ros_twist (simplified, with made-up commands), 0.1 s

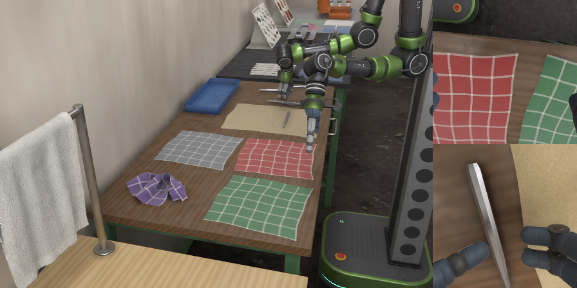R 474 -197 876, 3 1 -100, 22 98 2, 27, tips 0 -23 129, 12 22 131, -12 22 131. L 310 439 983, 0 0 -100, 0 100 0, 126, tips 0 75 145, 12 -74 147, -12 -74 147. Base. Camera 252 1702 1585, 26 -86 -45, -96 -28 -3

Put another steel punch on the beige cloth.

right_twist: {linear: {x: -0.001, y: -0.019, z: -0.003}, angular: {x: -0.02, y: 0.05, z: 0.15}}
right_gripper: {position: 0.028}
right_thumb: {thumb_x: 0.000, thumb_y: 0.000, thumb_z: 0.000}
right_index: {index_x: 0.000, index_y: 0.000, index_z: 0.000}
right_middle: {middle_x: 0.000, middle_y: 0.000, middle_z: 0.000}
left_twist: {linear: {x: 0.000, y: 0.000, z: 0.000}, angular: {x: 0.00, y: 0.00, z: 0.00}}
left_gripper: {position: 0.126}
left_thumb: {thumb_x: 0.000, thumb_y: 0.000, thumb_z: 0.000}
left_index: {index_x: 0.000, index_y: 0.000, index_z: 0.000}
left_middle: {middle_x: 0.000, middle_y: 0.000, middle_z: 0.000}
cmd_vel: {linear: {x: 0.000, y: 0.000}, angular: {z: 0.00}}
